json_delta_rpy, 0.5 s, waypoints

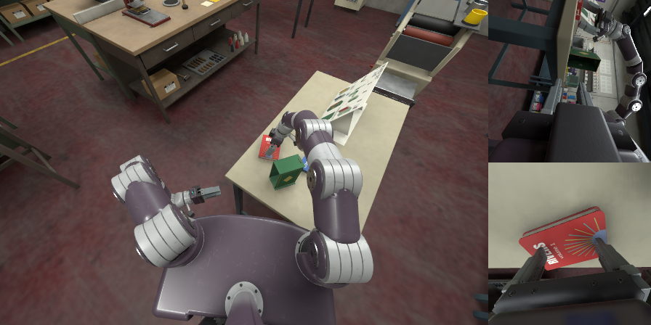R 594 -78 835, 7 24 -97, -96 28 0, 93. L 320 167 810, 34 -94 0, 0 0 100, 31. Base. Camera 8 8 1627, 51 5 -86, 10 -99 0

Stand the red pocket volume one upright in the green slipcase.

{"right": {"position": {"x": -35.4, "y": 35.0, "z": -12.7}, "rotation": {"roll": -9.9, "pitch": 4.1, "yaw": 15.8}, "grip": 1.00}, "left": {"position": {"x": 0.4, "y": 0.4, "z": -0.3}}, "base": {"forward": 0.0, "left": 0.1, "turn_left": 0.0}}
